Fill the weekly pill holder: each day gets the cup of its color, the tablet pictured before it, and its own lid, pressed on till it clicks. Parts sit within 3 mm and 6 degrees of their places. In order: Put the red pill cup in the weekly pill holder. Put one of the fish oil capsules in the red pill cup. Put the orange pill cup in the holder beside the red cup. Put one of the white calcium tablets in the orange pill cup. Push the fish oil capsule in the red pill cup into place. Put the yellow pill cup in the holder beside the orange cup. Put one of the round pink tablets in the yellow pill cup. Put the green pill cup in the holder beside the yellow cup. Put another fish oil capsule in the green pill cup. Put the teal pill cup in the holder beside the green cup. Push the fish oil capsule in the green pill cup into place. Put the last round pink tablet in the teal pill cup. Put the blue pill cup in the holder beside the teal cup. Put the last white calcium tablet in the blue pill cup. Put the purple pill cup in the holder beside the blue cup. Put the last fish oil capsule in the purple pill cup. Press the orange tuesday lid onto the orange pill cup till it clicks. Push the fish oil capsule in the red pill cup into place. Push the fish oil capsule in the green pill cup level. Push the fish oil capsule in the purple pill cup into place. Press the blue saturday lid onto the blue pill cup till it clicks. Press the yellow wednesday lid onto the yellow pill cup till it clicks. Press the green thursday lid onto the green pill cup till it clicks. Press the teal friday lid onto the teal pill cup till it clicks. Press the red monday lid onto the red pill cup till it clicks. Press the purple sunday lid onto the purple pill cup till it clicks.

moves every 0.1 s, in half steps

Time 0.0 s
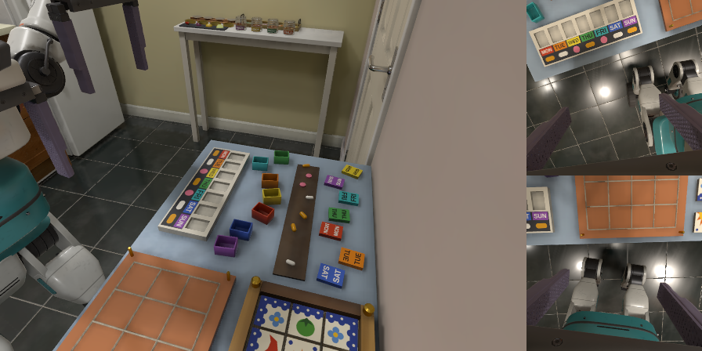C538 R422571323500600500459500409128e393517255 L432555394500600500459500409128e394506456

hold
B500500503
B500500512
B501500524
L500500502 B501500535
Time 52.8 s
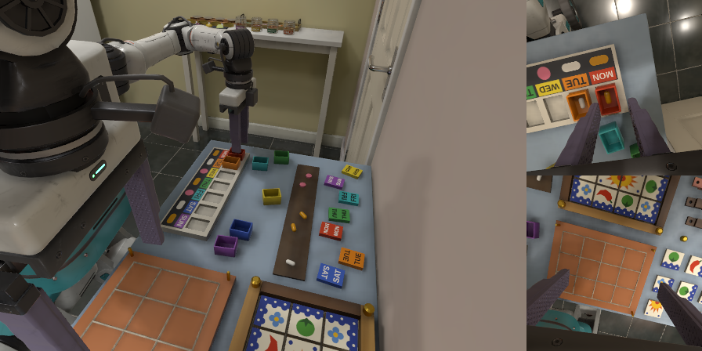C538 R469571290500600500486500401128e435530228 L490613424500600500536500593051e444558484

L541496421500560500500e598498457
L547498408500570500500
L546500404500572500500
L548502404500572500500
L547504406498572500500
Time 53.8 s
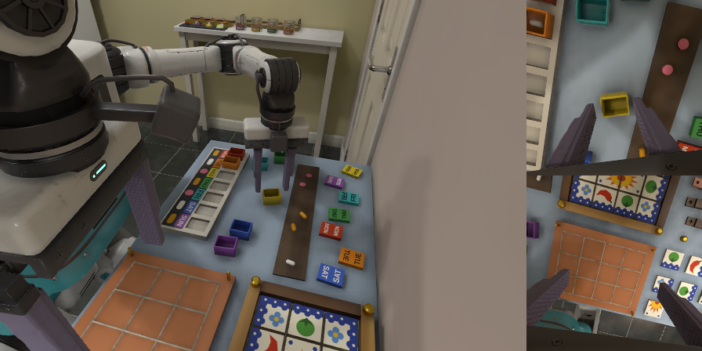C538 R469571290500600500486500401128e435529228 L510615384499600500599501513054e484560453

L501502496500502498500
hold
hold
L502512500498500500500
L502524502
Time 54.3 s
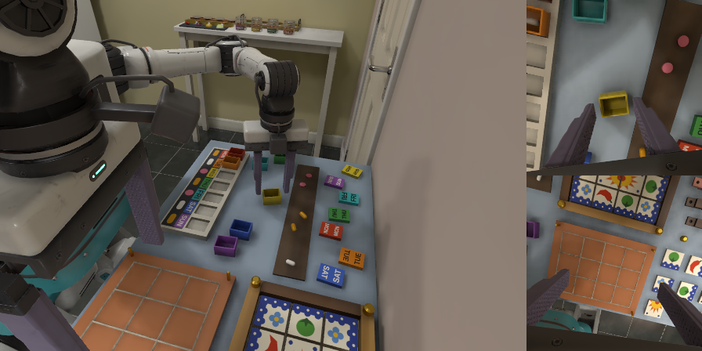C538 R469571290500600500486500401128e435529228 L511617383500600500599500512054e484561452

L500524502
L500516500
Le500496500
hold
hold
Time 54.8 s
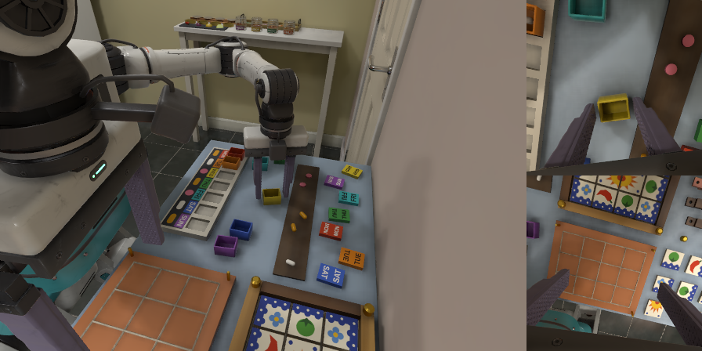C538 R469571290500600500486500401128e435529228 L511620383500600500599500512054e483562453

L500500500500500500483
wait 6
L500500500500500500495
hold
hold
L500476502
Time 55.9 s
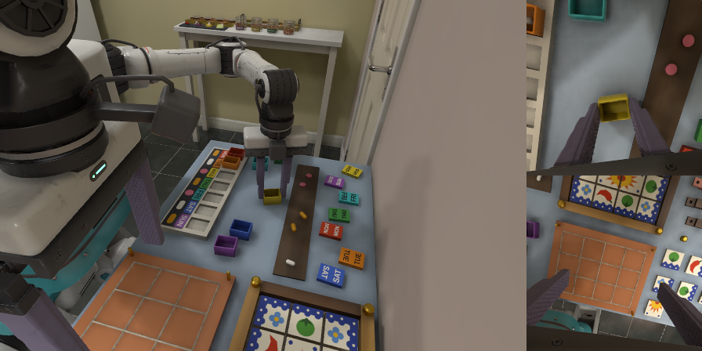C538 R469571290500600500486500401128e435529228 L511620383500600500599500512042e483562453

L498454502500502500500
L489452506500504500500
L475462516500508502500
L453476531497516504500
L432486544495524505500
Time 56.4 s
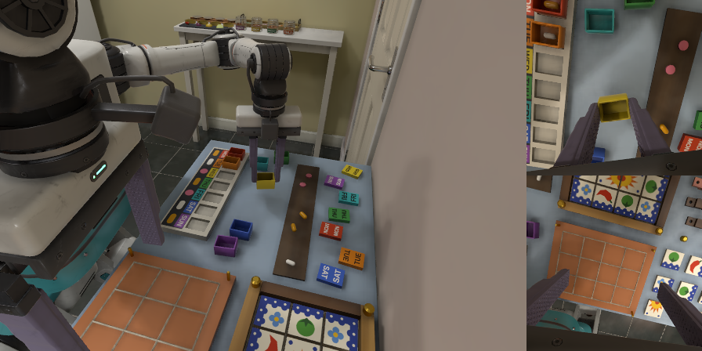C538 R469571290500600500486500401128e435529228 L505610387499600499600501504042e480558457

L423494551495528507500
L421500552494528509500
L425504549497526508500
L435506542497522506500
L455514529499516506500
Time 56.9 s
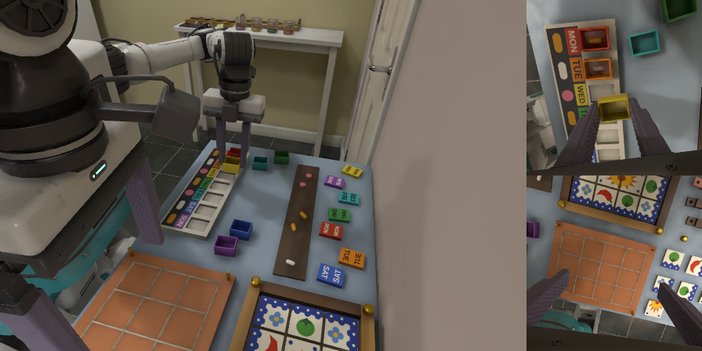C538 R469571290500600500486500401128e435529228 L485609400494600495598505480042e465559473

L473522516499510504500
L487522506
L498518502
hold
hold
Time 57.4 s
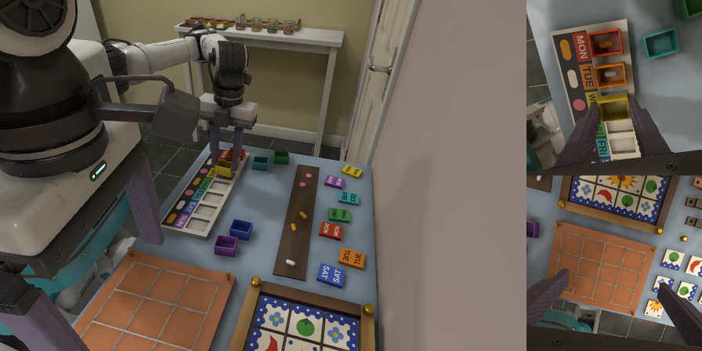C538 R469571290500600500486500401128e435529228 L481614403492600495597507475042e461560476

L500500500
hold
L500502500
L500508502
L502512502
L504510503
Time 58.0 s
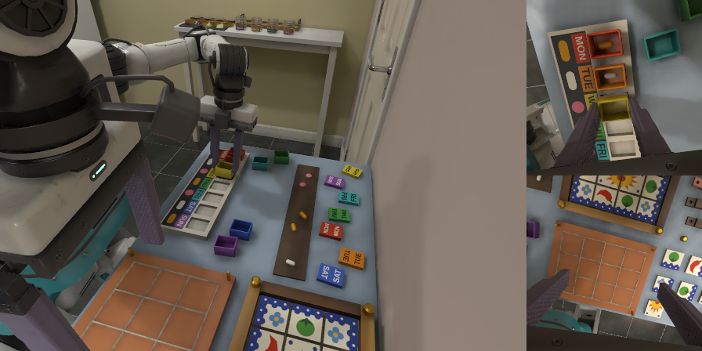C538 R469571290500600500486500401128e435529228 L481616403492600495597507475042e461561476

L506506503
L502506500503500494500
L500506500508500489500
L498508500508500487500
L498508500506500491500
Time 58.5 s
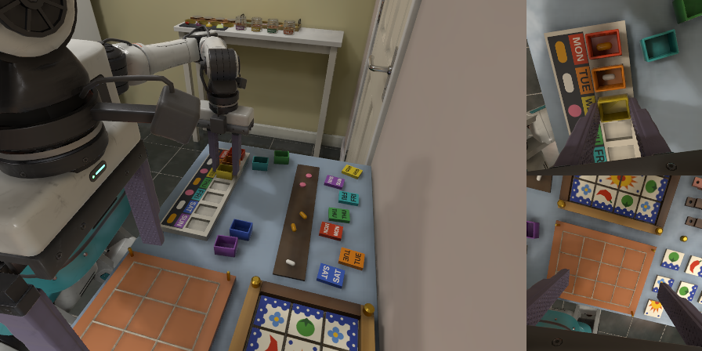C538 R469571290500600500486500401128e435529228 L481618403499600499597501475042e462561475

L498506500
hold
hold
L500500500500500500513
hold
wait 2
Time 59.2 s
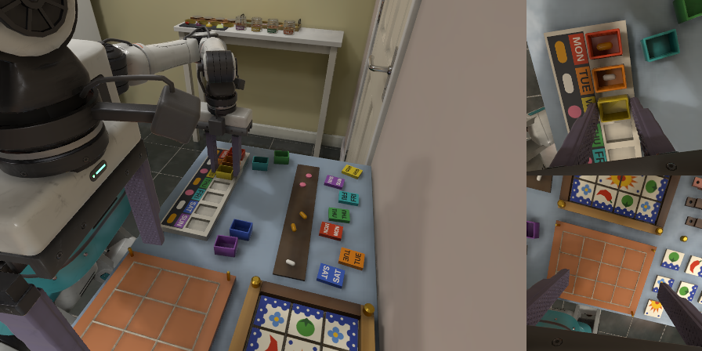C538 R469571290500600500486500401128e435529228 L481618403500600500597500475055e462561475

hold
hold
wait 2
L500488500
L502478500
L512476500e504486501
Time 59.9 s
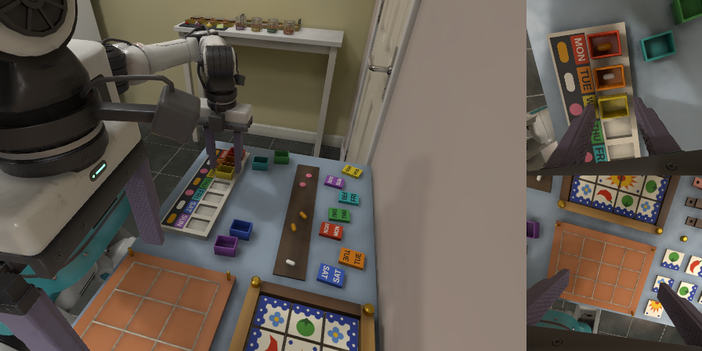C538 R469571290500600500486500401128e435529228 L482615403500600500597500475055e462561475

L528480500500500500471
L554488503
L578496504
L590498506
L592500507
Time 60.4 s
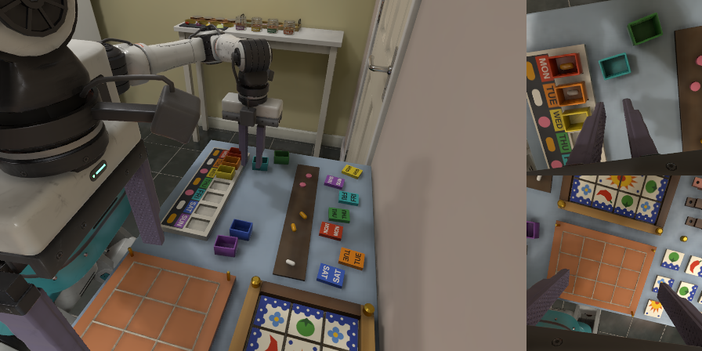C538 R469571290500600500486500401128e435529228 L501613404499600500597501475026e468560471

L592500505
L592502505
L594506505
L594510505e532494467
L585516503
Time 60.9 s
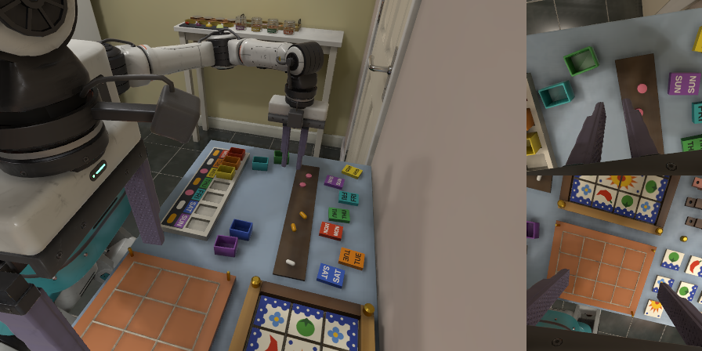C538 R469571290500600500486500401128e435529228 L526614405499600500597501475026e477560462

L572520503
L552520502
L532518503
L514512502
hold
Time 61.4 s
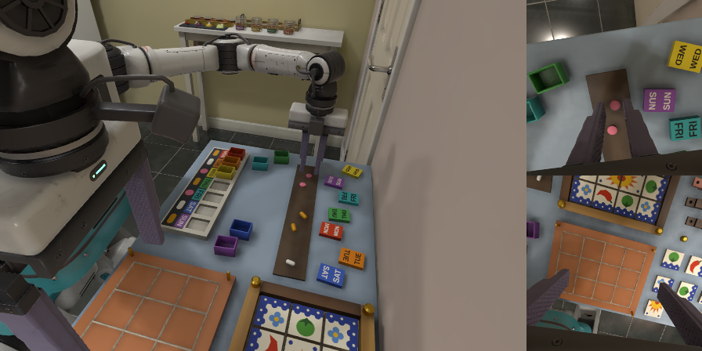C538 R469571290500600500486500401128e435529228 L536619406499600500597501475026e481561456

hold
hold
L500508500
L500518498
L500518500
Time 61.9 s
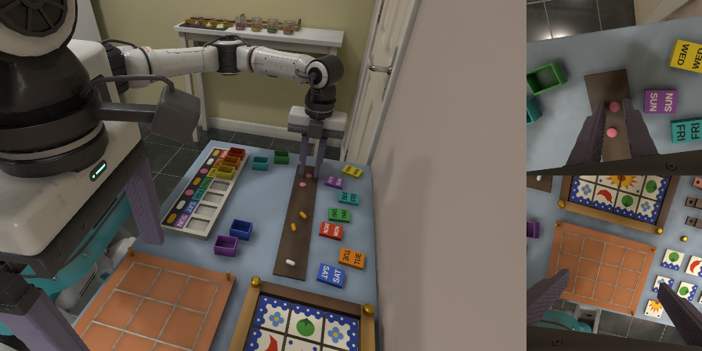C538 R469571290500600500486500401128e435529228 L536621406500600500597500475026e481562456

L500512500
hold
hold
L500500500500500500484
hold
hold
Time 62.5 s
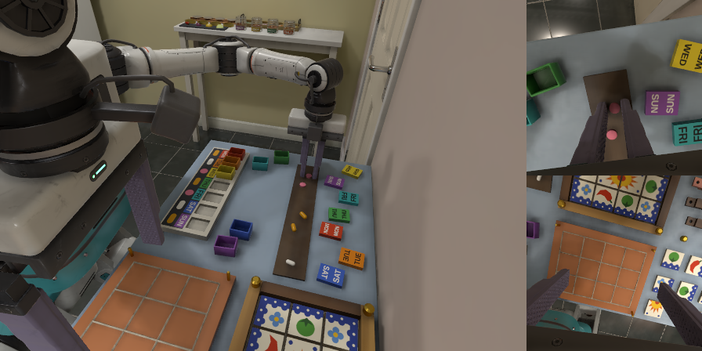C538 R469571290500600500486500401128e435529228 L536622406500600500597500475015e481563456

hold
hold
hold
L500500500500500500494
hold
L500500500500500500504
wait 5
L500478500
L498460500
L488458498
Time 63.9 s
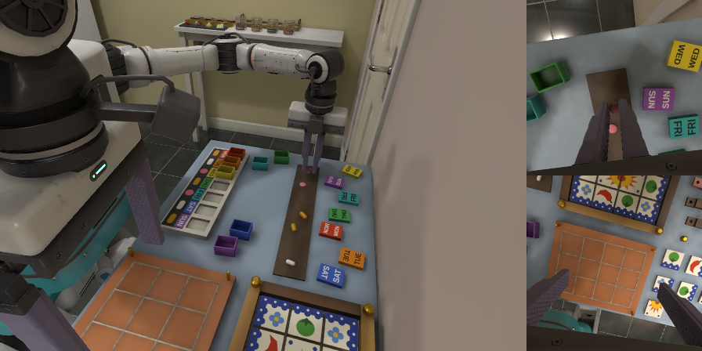C538 R469571290500600500486500401128e435529228 L535617406500600500597500475014e481561456

L472466498
L446478497497500504500
L422488496
L410496496497500506500
L406500495497500506500
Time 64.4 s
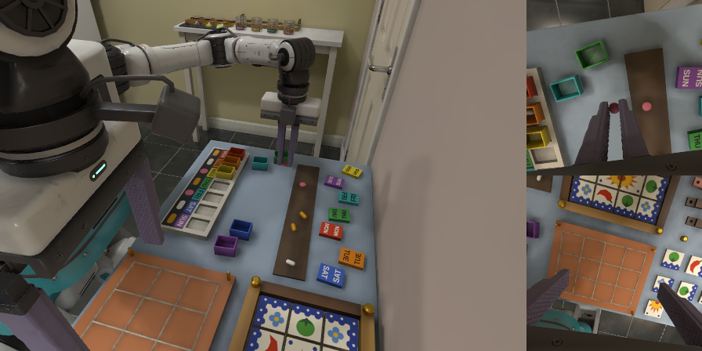C538 R469571290500600500486500401128e435529228 L517612405498600498597501475014e475560464

L406500495495500505500
L404500495495500507500
L404502495497500508500
L408504493497500506500
L416506495497500506500
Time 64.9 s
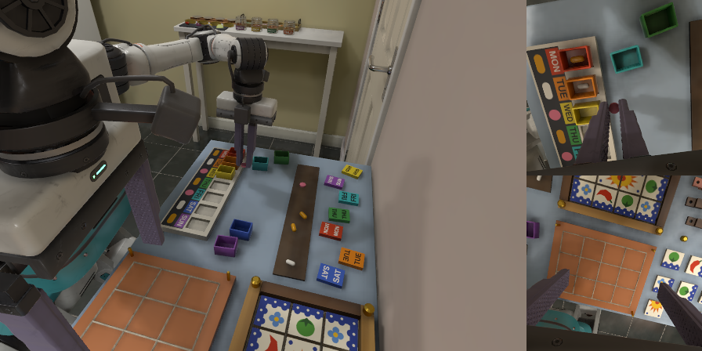C538 R469571290500600500486500401128e435529228 L491613403495600495597504475014e465560473

L428508495497500506500
L450508496
L470506497
L486504500
L496502499500502502500
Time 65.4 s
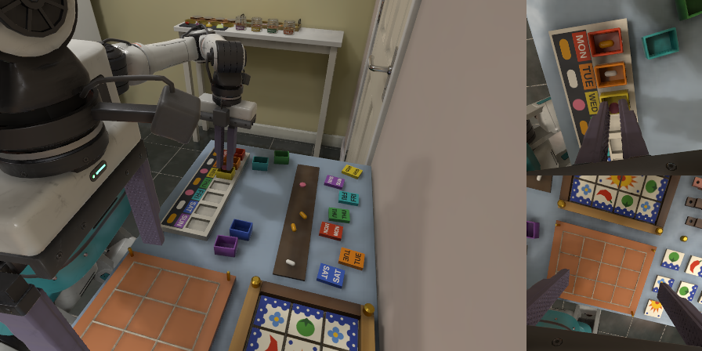C538 R469571290500600500486500401128e435529228 L481614403493600494597506475014e460561476

hold
hold
L500506500
L502510500e497496504
L504508503498502500500
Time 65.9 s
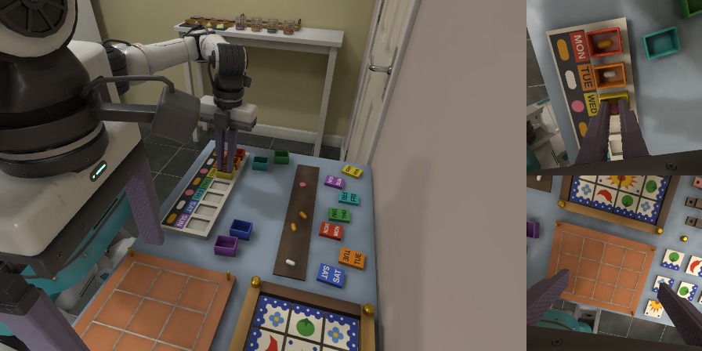C538 R469572290500600500486500401128e435530228 L481616403492600494596506474014e460560476

L503504505500502498500
L502506502505500495500
L500510500508500491500
L500518500508500489500
L500524498506500491500
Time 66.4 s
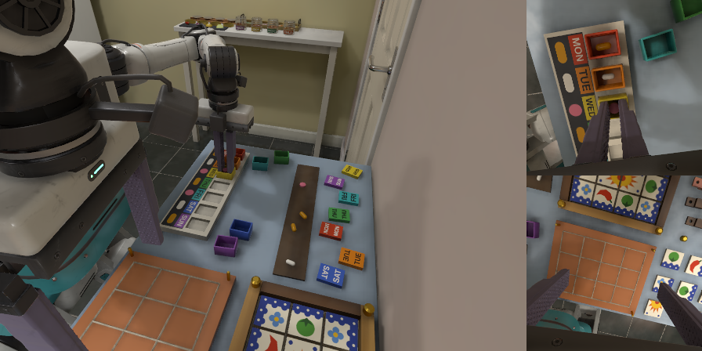C538 R468571290500600500486500401128e435530228 L481617403500600498597500474014e461560476

L500524498505500497500
hold
hold
L500512500
hold
L500504500
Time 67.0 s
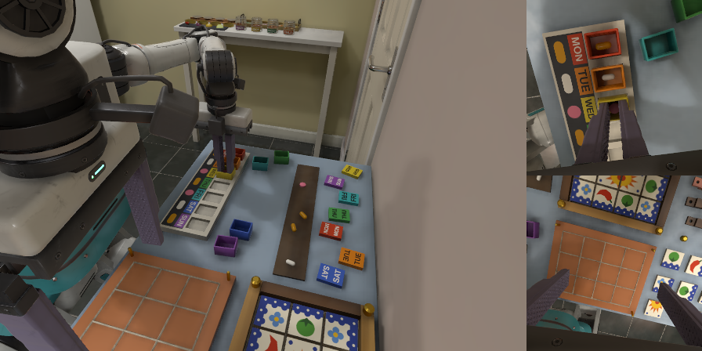C538 R468571290500600500486500401128e435530228 L481618403500600500597500474014e462561475

L500496500
L500492500
L500490500
L502492500
hold
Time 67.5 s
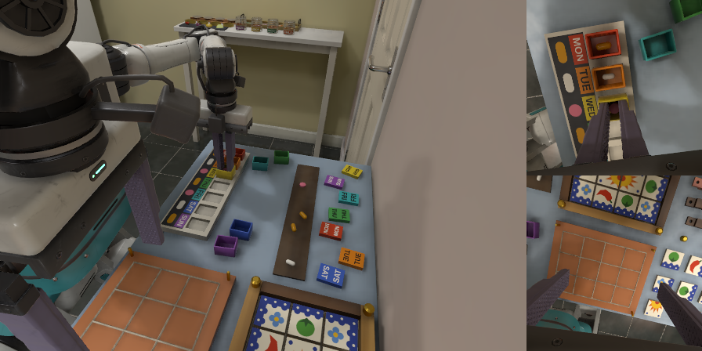C538 R469571290500600500486500401128e435530228 L481617403500600500597500474014e462560475

L500500500
hold
hold
L500496500
L500492500
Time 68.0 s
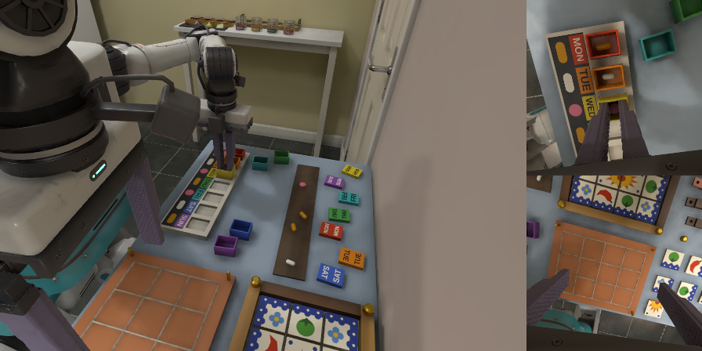C538 R469571290500600500486500401128e435530228 L481616403500600500597500474014e462560475

L500490500497500504500
L498490500495500507500
L498494500492500509500
L498498498492500509500
L498500498495500507500
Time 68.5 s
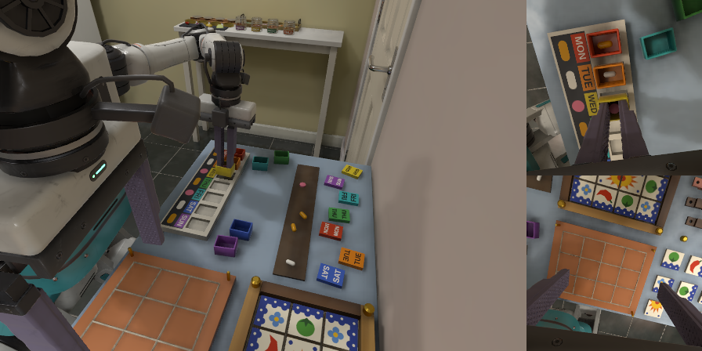C538 R469571290500600500486500401128e435530228 L481614403494600495596505474014e461560476

L500500500497500504500
hold
hold
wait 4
L498500500
hold
